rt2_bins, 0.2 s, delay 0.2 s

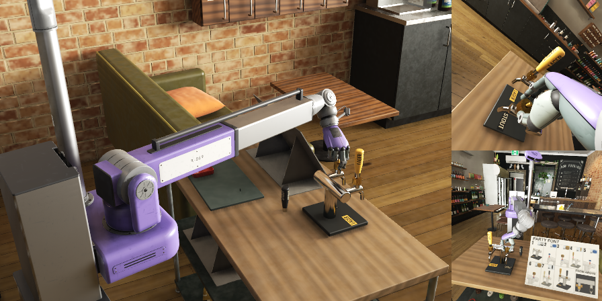R 833 3 966, 0 0 -100, -27 -96 0, 23, tips 14 27 122, 23 64 123, 6 67 123, -8 29 64, -17 31 57. Base. Camera -367 -1189 1886, 46 76 -46, 84 -54 -4

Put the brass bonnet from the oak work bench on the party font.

0 128 127 128 129 129 204 181 128 127 128 128 129 128 128 129 128 128 128 128 128 128 128 128 128 128
